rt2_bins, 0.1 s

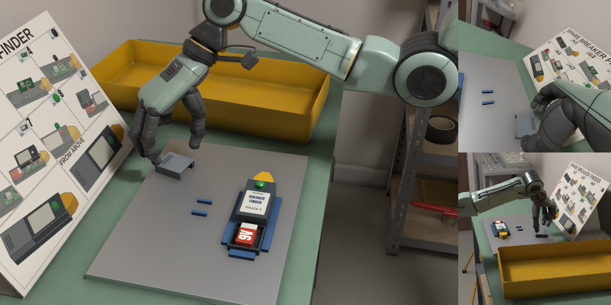R 677 -201 64, -1 1 -100, 94 33 0, 61, tips 19 16 148, 31 96 150, 8 96 150, -13 48 79. Camera 722 608 600, -15 -81 -56, -98 18 0

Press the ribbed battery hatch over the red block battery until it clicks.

0 128 128 128 127 127 101 120 128 128 128 128 128 128 128 128 128 128 128 128
